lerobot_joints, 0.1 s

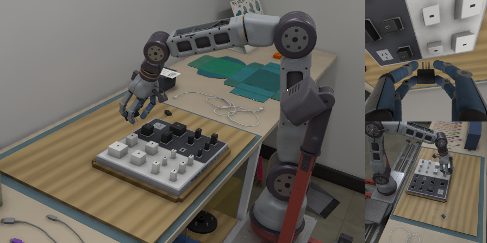R joints -15 4 108 -9 53 -60, 812 104 140, 29 -5 -96, 18 98 0, 29, tips 18 -23 146, 18 23 146, -18 24 147, -18 -24 147. Torso joints 243. Base. Camera 108 1214 789, 39 -81 -45, -87 -48 11
{"j1.pos": -15.4, "j2.pos": 4.3, "j3.pos": 107.7, "j4.pos": -8.9, "j5.pos": 52.7, "j6.pos": -59.9, "grip.pos": 23, "thumb_x.pos": 18.5, "thumb_y.pos": -22.6, "thumb_z.pos": 146.5, "index_x.pos": 18.4, "index_y.pos": 22.6, "index_z.pos": 146.4, "middle_x.pos": -18.4, "middle_y.pos": 23.8, "middle_z.pos": 146.9, "ring_x.pos": -18.4, "ring_y.pos": -24.3, "ring_z.pos": 147.2, "t1.pos": 243.0, "forward.pos": 0.0, "left.pos": 0.0, "turn_left.pos": 0.0}

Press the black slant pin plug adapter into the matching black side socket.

{"j1.pos": -8.0, "j2.pos": -2.1, "j3.pos": 118.7, "j4.pos": -9.1, "j5.pos": 39.1, "j6.pos": -70.5, "grip.pos": 23, "thumb_x.pos": 18.4, "thumb_y.pos": -22.3, "thumb_z.pos": 146.9, "index_x.pos": 18.4, "index_y.pos": 22.6, "index_z.pos": 146.5, "middle_x.pos": -18.4, "middle_y.pos": 16.2, "middle_z.pos": 144.9, "ring_x.pos": -18.4, "ring_y.pos": -15.3, "ring_z.pos": 144.2, "t1.pos": 243.0, "forward.pos": 0.1, "left.pos": -0.1, "turn_left.pos": 0.0}
